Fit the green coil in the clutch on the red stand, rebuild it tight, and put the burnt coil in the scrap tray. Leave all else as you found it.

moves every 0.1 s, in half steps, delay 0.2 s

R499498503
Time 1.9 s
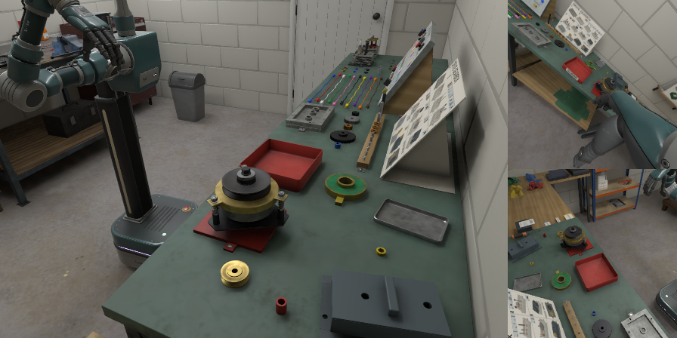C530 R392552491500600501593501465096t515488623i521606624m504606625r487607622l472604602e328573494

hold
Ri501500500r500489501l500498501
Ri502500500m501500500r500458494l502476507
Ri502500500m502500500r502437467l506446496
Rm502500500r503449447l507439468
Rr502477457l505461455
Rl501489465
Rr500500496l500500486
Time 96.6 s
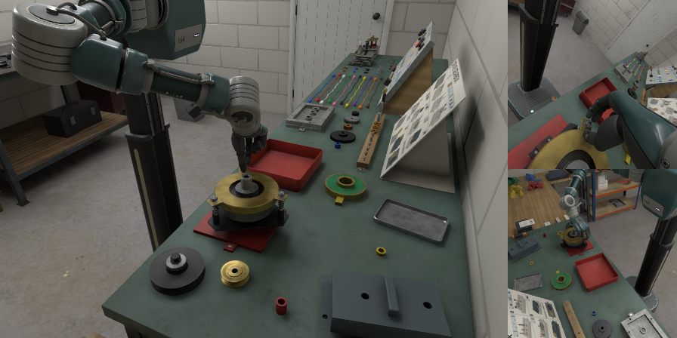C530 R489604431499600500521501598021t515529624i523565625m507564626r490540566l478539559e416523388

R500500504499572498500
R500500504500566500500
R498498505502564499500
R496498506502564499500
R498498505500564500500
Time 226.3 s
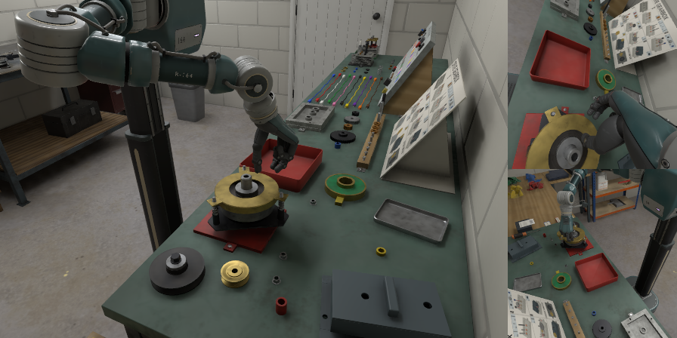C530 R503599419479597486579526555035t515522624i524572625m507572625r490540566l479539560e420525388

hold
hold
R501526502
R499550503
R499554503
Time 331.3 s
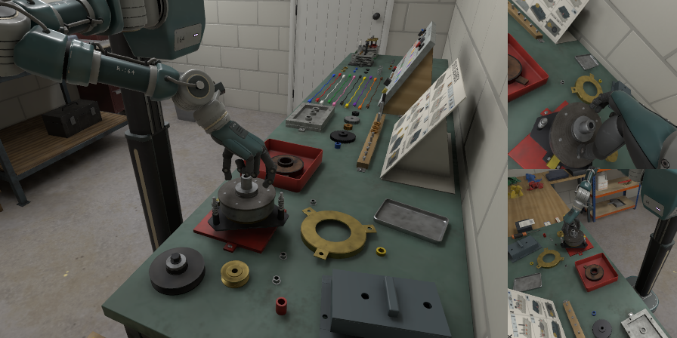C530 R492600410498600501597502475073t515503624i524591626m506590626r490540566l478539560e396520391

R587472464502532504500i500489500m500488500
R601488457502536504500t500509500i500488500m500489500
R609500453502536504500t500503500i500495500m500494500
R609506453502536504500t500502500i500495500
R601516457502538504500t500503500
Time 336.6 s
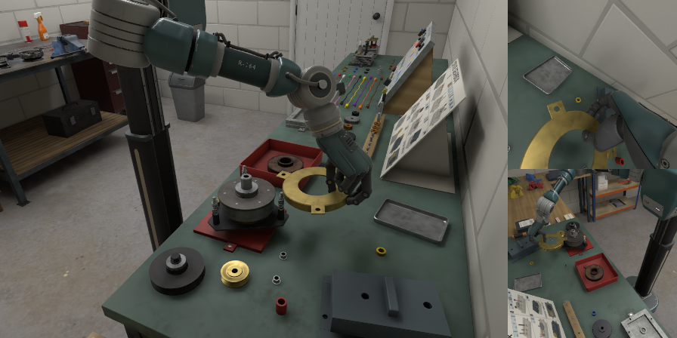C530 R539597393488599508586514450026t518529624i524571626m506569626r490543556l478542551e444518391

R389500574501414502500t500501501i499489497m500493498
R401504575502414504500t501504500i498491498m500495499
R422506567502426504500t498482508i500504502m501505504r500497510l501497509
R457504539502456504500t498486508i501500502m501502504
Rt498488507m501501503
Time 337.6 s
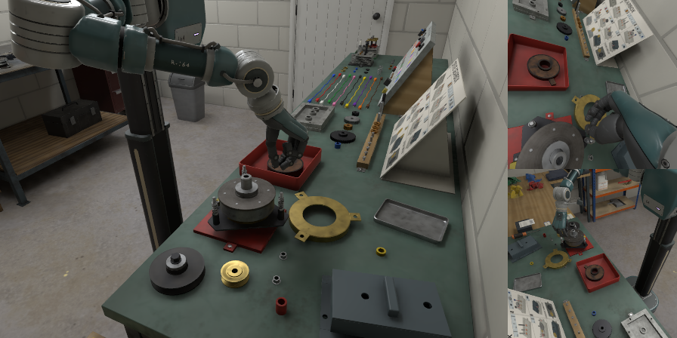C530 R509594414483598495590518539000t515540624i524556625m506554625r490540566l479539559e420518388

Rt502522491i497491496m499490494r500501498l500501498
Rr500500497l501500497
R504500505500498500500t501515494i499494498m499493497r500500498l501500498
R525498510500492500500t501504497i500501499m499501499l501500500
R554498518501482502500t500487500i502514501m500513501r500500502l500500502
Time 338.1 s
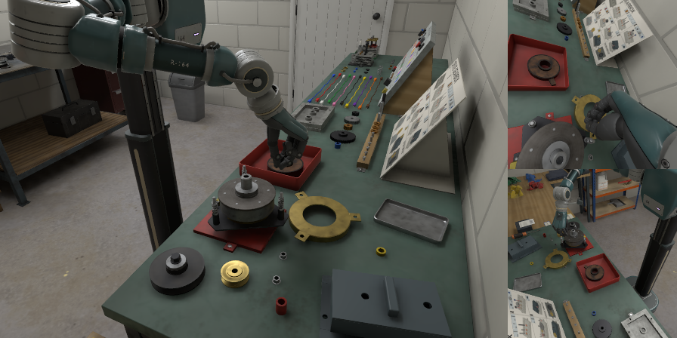C530 R509594414483598495590517539000t515545624i523552625m507551625r490540564l479539558e420518388

R585504528499472503500t500476501i501516501m500517501
R603516532499464503500t500477501i500517501m499519501r500500502
R603536532501458502500t500486500m499511500l500500501
R590558529501458502500
R570584524500460500500t499499500i500501499e602554544
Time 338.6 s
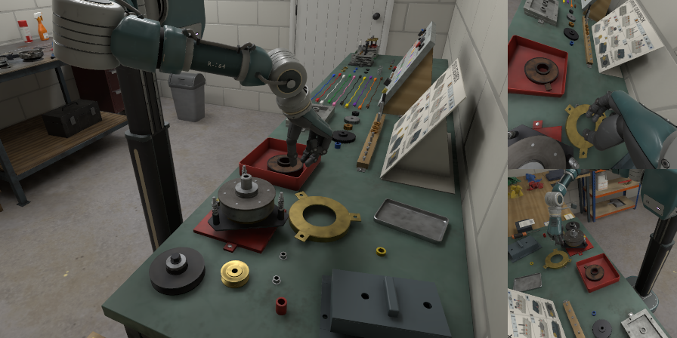C530 R524595418483598492581519555027t516526624i525568626m506567626r490540565l479539559e438520390

R550598520498466501500e583560546
R530590512498474501500e558558541
R518568509499484498500e539544530
R508534503e519524515
R501510502499498498500
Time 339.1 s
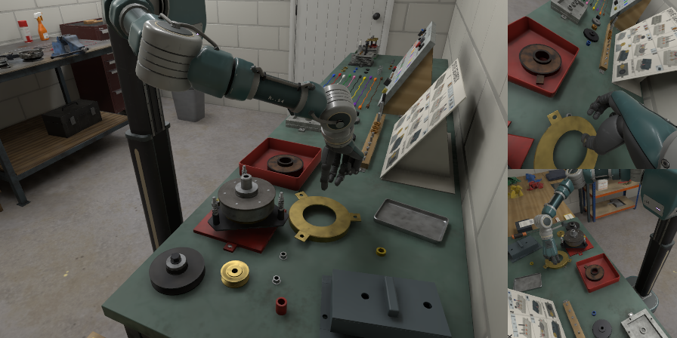C530 R541615423484598487560520578036t515521624i524572625m506572626r490540566l479539559e461533400

hold
hold
R499502503
R499516503
R500532504500498500500
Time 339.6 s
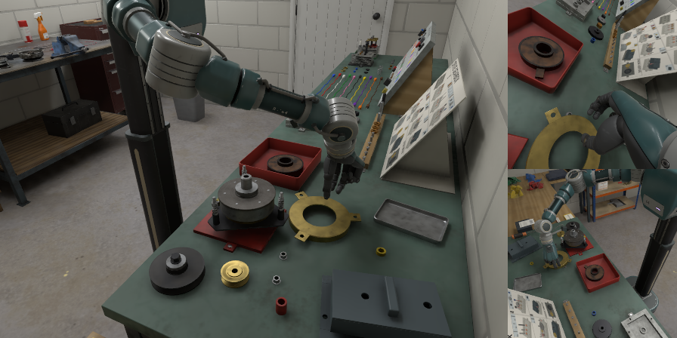C530 R542619423485598487558519579036t515521624i524572625m506572626r490540566l479539559e463535402

R498538505
R500532504
R499526503
R499520503
R497512504
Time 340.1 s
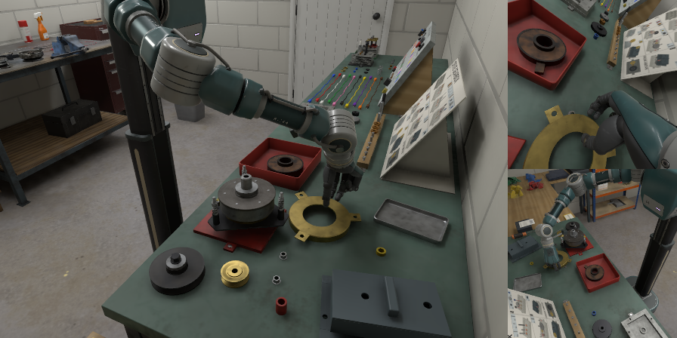C530 R542626423485598487557519580036t515521624i524572625m506572626r490540566l479539559e464540404

hold
hold
Rt500503500i500498500m501497499
Rt500505500i500496500m501494499
Rm500495500
Rt500499500i500496500m500496500
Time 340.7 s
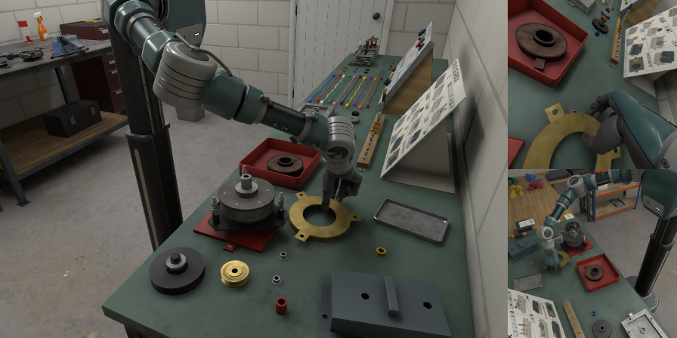C530 R542629423485598487557519580034t515522624i524571625m506571625r490540566l479539559e465542405

Ri500496500m500501500
Rt500502499i500501500m500499499
Rt501516497i499497499m499494498r500500499l500500499
Rt502527492i498491497m499488496r500500497l500500497
Rt503533489i498485496m499484494l501500497
R500494504498500501500t503531489r500500497
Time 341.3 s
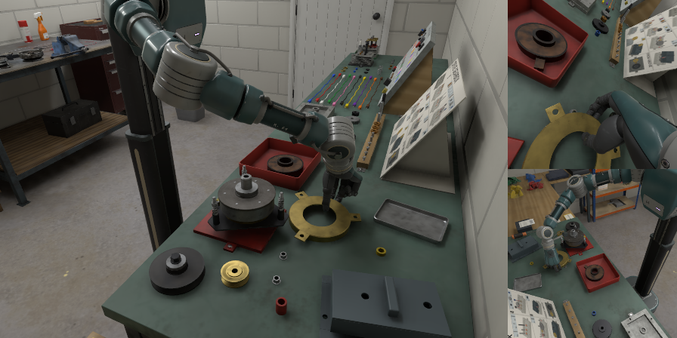C530 R542629423485598487557519580028t515525624i524568625m506568625r490540565l479539559e465542405

R503488505496500500500i498485496m500484494r500500497l501501497
R504482507492500502500
R504480507489500501500r500500497
R504474507490500503500r500501497l500500498
R505466506490500503500
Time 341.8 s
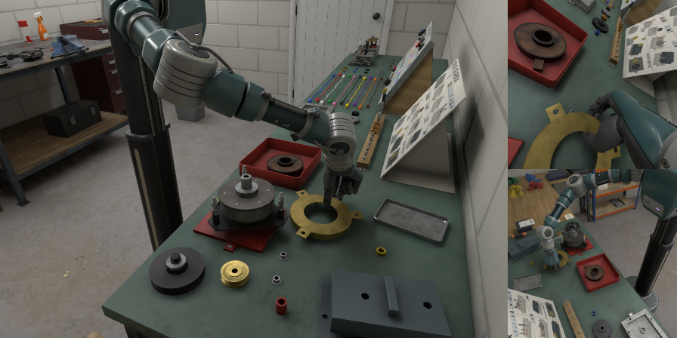C530 R543628424485598484557522579026t515526624i523567625m507567625r490540561l479540554e465540405

R508456507492500502500e513470500
R508454507492500502500r500501498l500501499e511468499
R505458506e506474499
R502466504e506484499
R501478502r499501499l500501499e507492501
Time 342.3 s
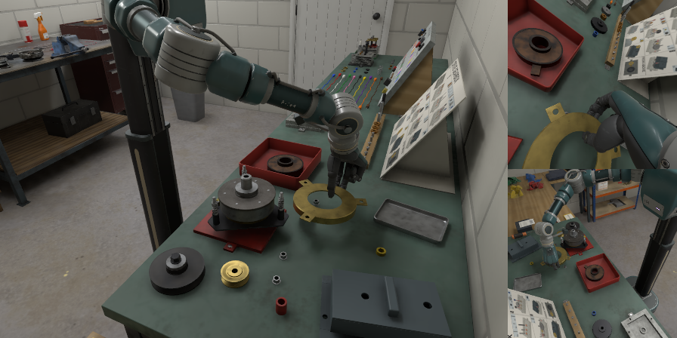C530 R545619424484596478557527578026t515526624i523567625m507567625r490541557l479540552e467534404

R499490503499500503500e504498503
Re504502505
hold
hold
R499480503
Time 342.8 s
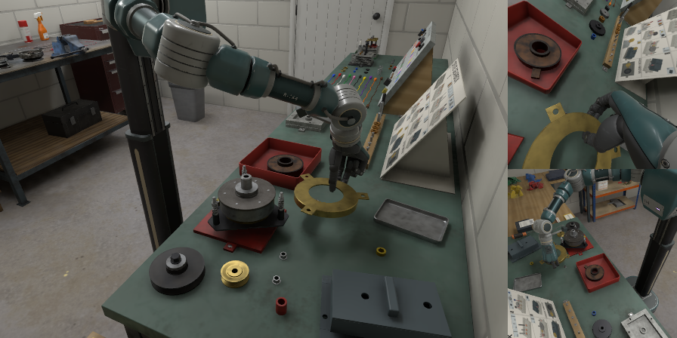C530 R545616424483596478556528578026t515526624i523567625m507567625r490542556l478541551e467532403

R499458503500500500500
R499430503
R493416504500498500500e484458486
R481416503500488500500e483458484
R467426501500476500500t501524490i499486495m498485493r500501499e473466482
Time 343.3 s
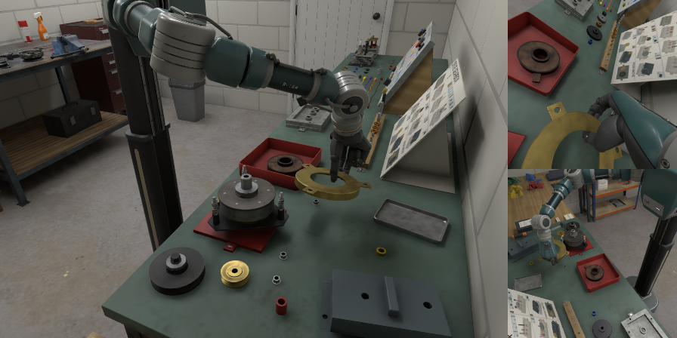C530 R545607424484596479556527578022t516529624i523566625m507566625r490542556l478541551e466529402

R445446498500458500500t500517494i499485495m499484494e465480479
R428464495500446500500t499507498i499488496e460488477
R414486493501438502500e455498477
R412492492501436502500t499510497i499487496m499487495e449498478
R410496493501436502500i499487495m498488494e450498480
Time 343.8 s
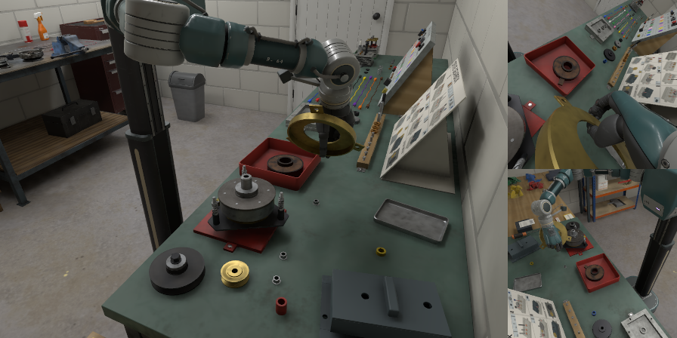C530 R533593423492597475530526592000t517546619i522558623m507557623r490543556l478542551e457521397

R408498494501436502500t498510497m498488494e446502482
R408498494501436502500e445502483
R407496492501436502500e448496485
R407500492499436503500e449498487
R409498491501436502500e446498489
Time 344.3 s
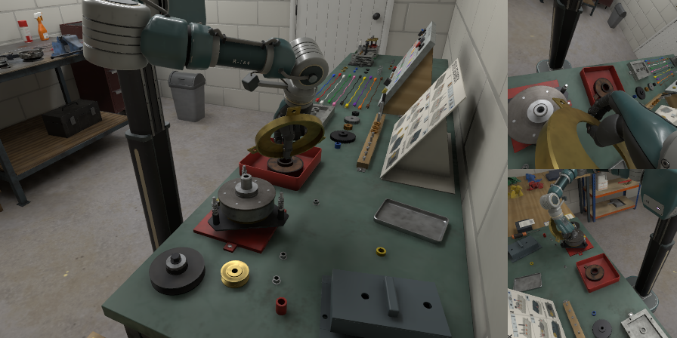C530 R511593421506597476477525594000t516545620i524557624m505556624r490543556l478541551e443520391

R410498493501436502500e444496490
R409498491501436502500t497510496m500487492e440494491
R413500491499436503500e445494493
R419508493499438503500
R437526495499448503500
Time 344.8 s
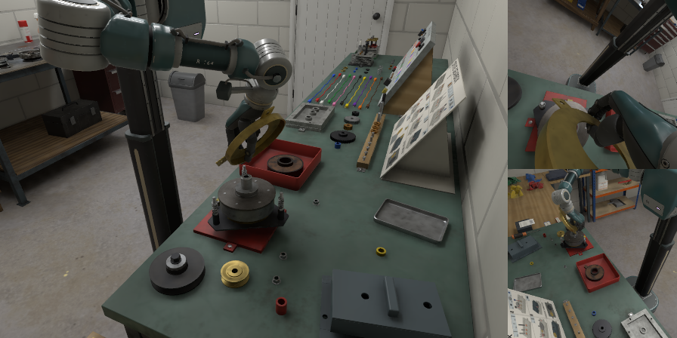C530 R489593418517597483430523568000t516545620i524557624m506556623r490543556l478542551e429519388

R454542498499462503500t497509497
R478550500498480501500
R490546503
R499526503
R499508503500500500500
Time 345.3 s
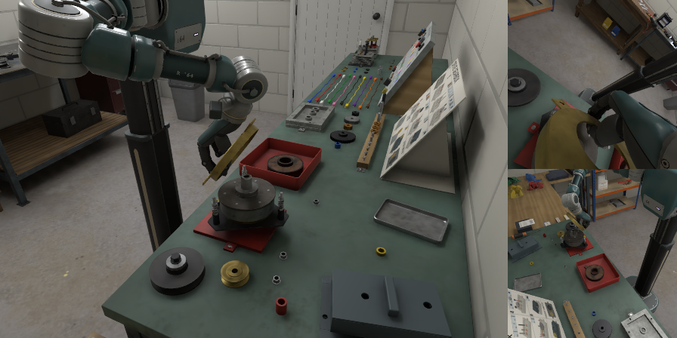C530 R477602417520597489411522540000t516545620i524557624m507556623r490543556l478541551e422521388

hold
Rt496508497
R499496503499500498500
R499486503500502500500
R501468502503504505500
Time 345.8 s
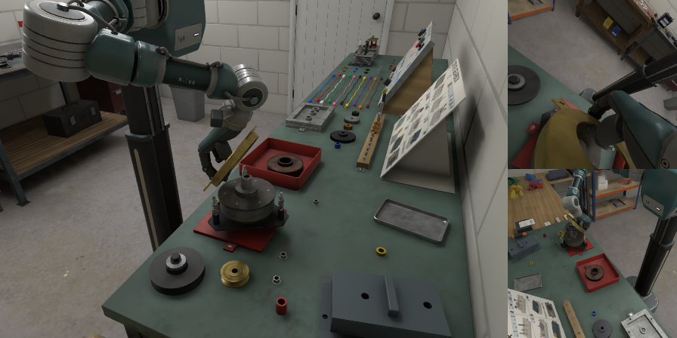C530 R477605417519598490411522540000t516545620i524557624m507556623r490543556l478541551e423523388

R505448502504510509500
R514434497504518509500
R527436491506536508500
R544450485506556508500e518486500
R560468477509572509500e528494502
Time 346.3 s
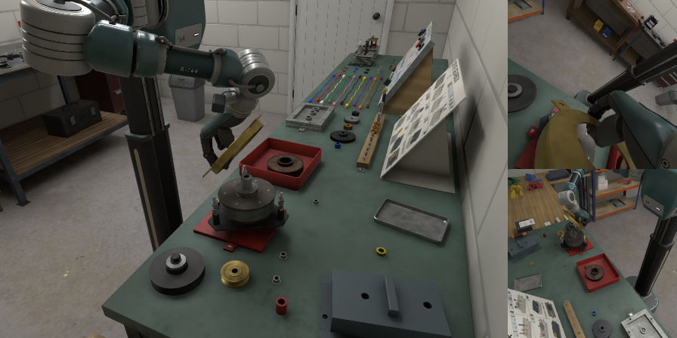C530 R479594416513599491414516549000t515544620i524557624m507556623r490543556l478542551e423521388

R573484471508586507500t497507498m498486492e528500502
R578494468510594506500e523504502
R578498468511596504500e519508502
R578496468510596502500e512508501
R577498467511596499500t498510497e498510501
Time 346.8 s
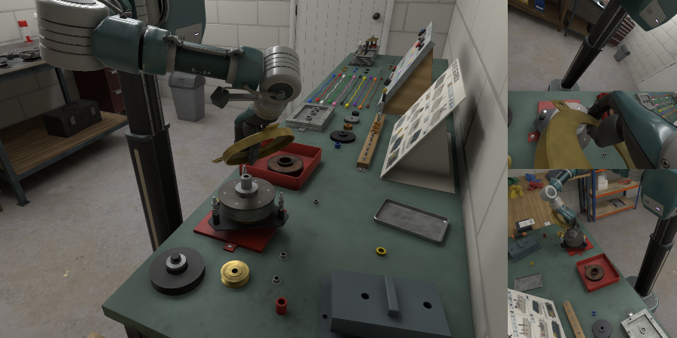C530 R495589409500600495465505593000t515543621i524556623m507556623r490543556l478541551e429519388

R577498467509598496500t499512496m498487492e493510499
R577498467509598496500t501515494i497488495m498485491e488508499
R577498467508598494500e484506499
R575498468507596492500t502517494m499486492e486502498
R574502468505596488500e486498498
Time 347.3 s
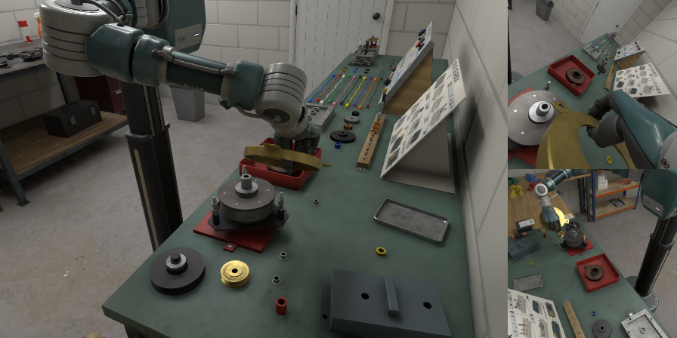C530 R515590401500600505546495589000t512540622i523554623m505554623r490543556l478541551e430521388

R571508472504598489500e488494499
R558512478502584490500e502488499
R539510488500560491500
R524510495498540492500t503517493m496486492
R517510498497532495500
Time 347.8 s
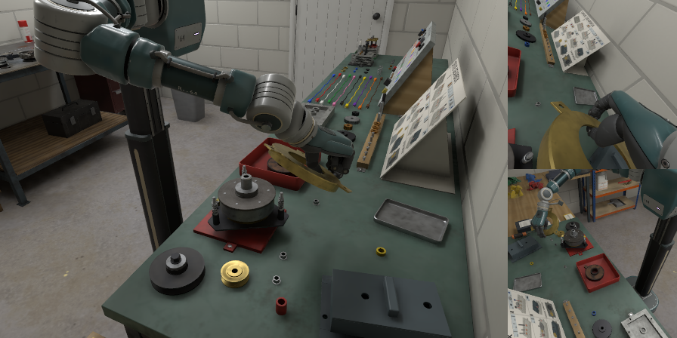C530 R533592393512599506594486531000t512540622i522554623m509554623r490543556l478541551e427520388

R517510498498530496500
R518510496498532496500
R516512497501530497500
R514512502501528497500
R511512504499526498500t504517494
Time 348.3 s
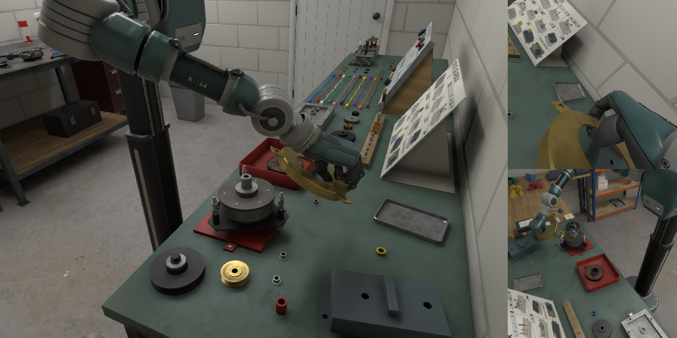C530 R538596390518598500598482503000t513540622i522554623m508554623r490543556l478541551e432515389

R508514503499526498500
R508512498499526498500
R511514499499526498500
R513514500498526496500
R513514500498526496500t504518493m497485491
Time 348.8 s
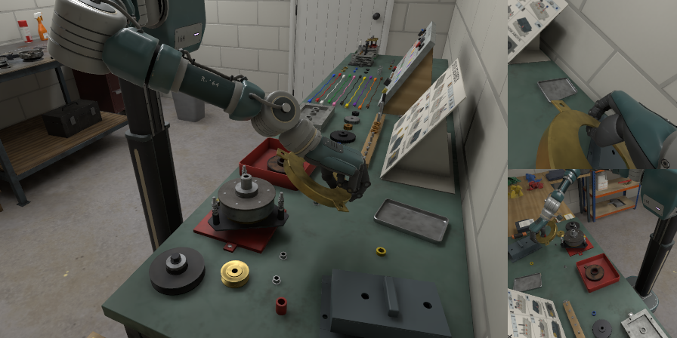C530 R541599389520598496596479481000t513540622i522554623m508554623r490543556l478541551e433520389

R516528497498540496500
R522550496496562493500
R523576498494576492500
R520586499491578491500
R510580502493568495500
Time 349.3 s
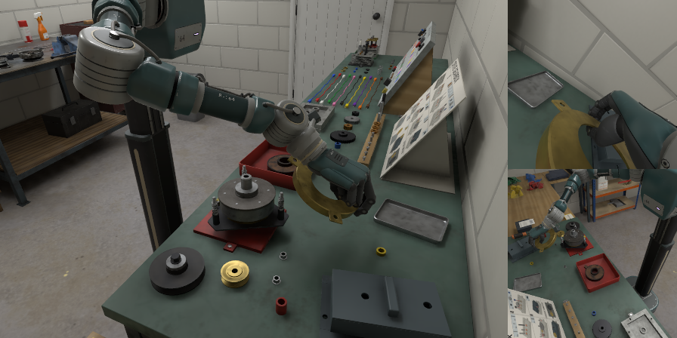C530 R546608387522597487581474448000t513540622i522554623m507554623r490543556l478541551e438533391

R503564505496552497500
R497542504498532501500
R497528504e524514517
R496520502
R500516504
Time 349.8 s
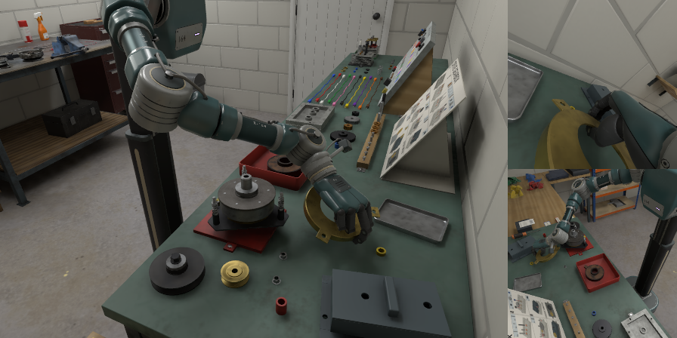C530 R548625387517595473550469419000t513540622i522554623m507554623r490543556l478541551e453550402

R497516504t505518493i499489495
R498518505503500501500
R499512503
R499504503
hold
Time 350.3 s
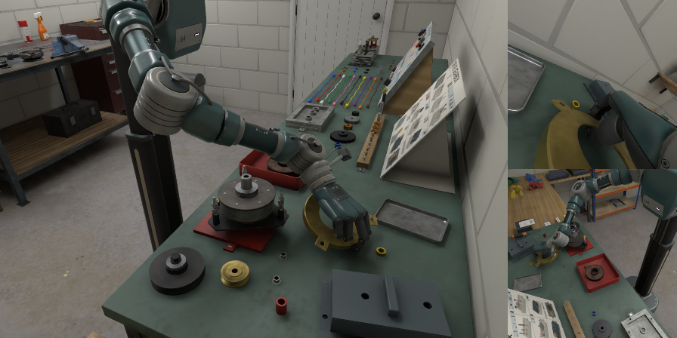C530 R548630387516595474550469419000t514540622i523554623m507554623r490543556l478541551e454553404

Ri498490495
hold
R499500503500500500500t503513495i499493497m498490494
Rt501504499i500498500m499497499
Rt500499500i500501500m501500500
R499498503t500498501m501501500
Rt500497500i499501499m501501499
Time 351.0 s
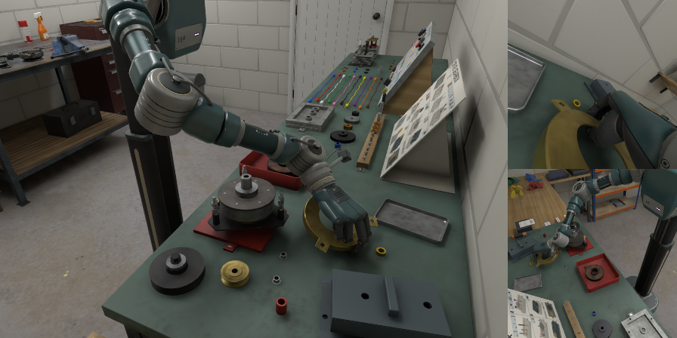C530 R548631387517595473550469419000t514540622i524555624m506555624r490543556l478541551e455553404

hold
Rt500497500
Rt500497501m500501500
R497498504t500496501
hold
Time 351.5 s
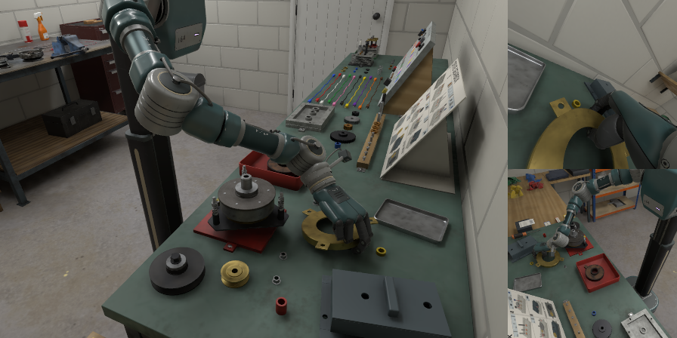C530 R548631387516595474550469419004t514539622i523558623m507556623r490543556l478541551e455553404

Rt500496501
Rt500495502m500501500
Rt500489502i501505501m500507501r500499502l500499502
Rt500486503i501509502m500508502r500498506l501497503
Rt501484503i501510502m499507502r500499505l501498505
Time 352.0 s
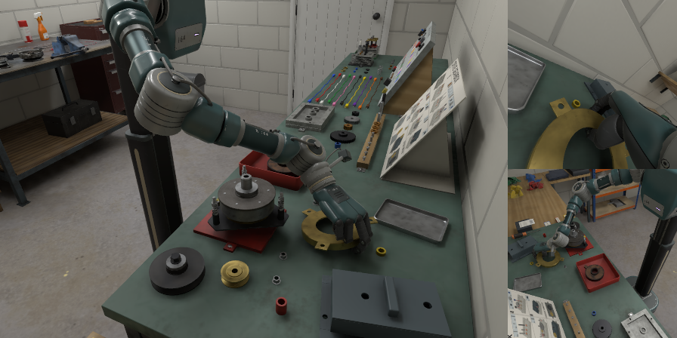C530 R548631387516595474550469419005t514538622i523558623m507558623r490543556l478541551e455553404

Rt501484503i500508501m499504501r500499503
Rt501484502i500501500r500500502l500500502
Rt500485502i499498500r500500502l500500502
Rt500485502r500500502
Rt500492502i499500500r500499504l501500503
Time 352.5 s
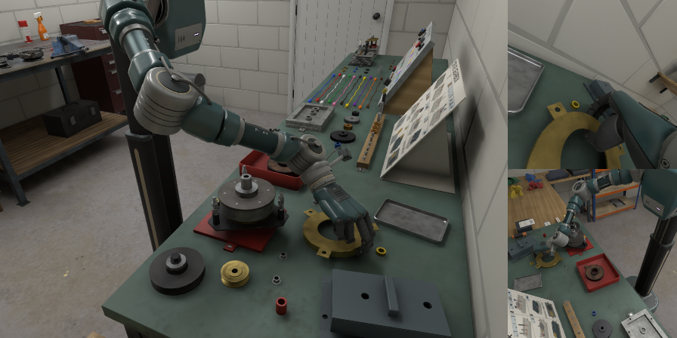C530 R548630386517595474550469419023t515530623i524569625m506567625r490541562l478539556e455553404

Rt500503500i500498499m500497499r500499502l501500501
Rt500504499r500500499l500500499
Rt500501500i500499500m500499500r500500498l500500499
Rt500497500i500501500m500501500r500501499
Rt500496501m500502500
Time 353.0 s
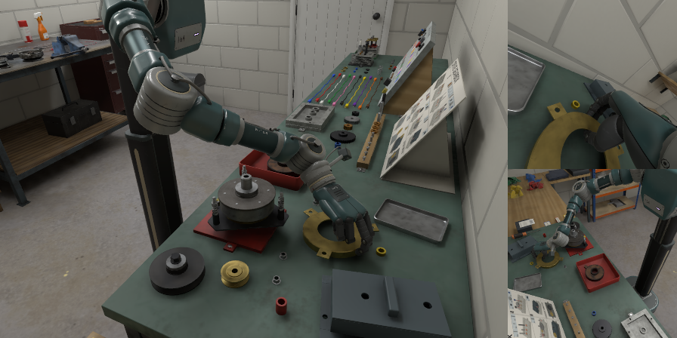C530 R548630387516595474550469419022t515531623i524567625m506568625r490540564l479539558e455553404

Rt500495501i500502500m500502500
Rt500494501i500503500m500502500
Rt501493501
Rt501492501
Rt501491501
Rt501491502
Rt501490502
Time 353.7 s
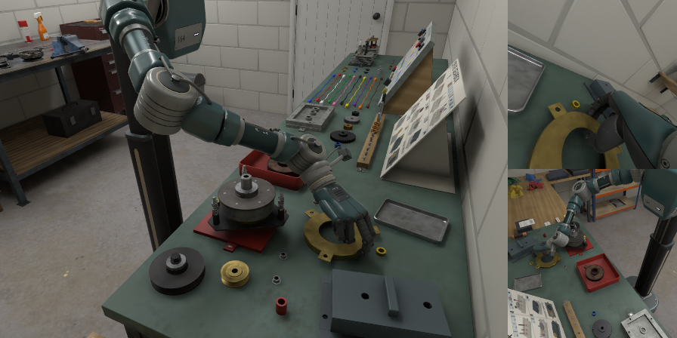C530 R548630387516595474550469419027t515529622i524572625m507571626r490541564l479539558e455553404

Rt501489502
Rt500489502
Rt500488502
R498502505t500488502
R496498506t500487502
R497492504507500505500t500487502
R500484500517500512500
R504474494527498518500
R506468490533498522500t500503500m500501500
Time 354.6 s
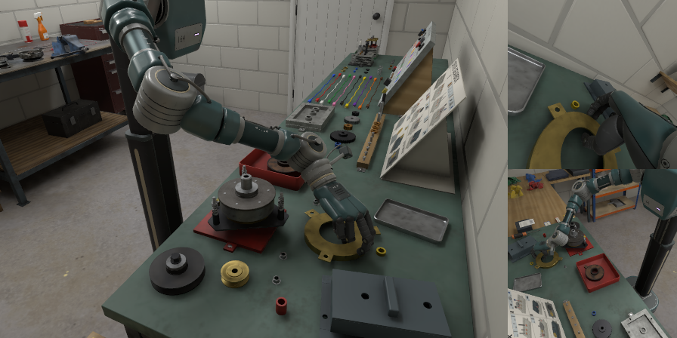C530 R548629387514596477550473418038t516519624i524572625m507571626r490541564l479539558e454552403

R508466489536498523500t500507499r500500501l500500501
R509468491538498524500
R506474495528498517500t500504500r500500502l500500501e524476504
R502486499515500508500r500499501e517486503
Rr500499501l501500501
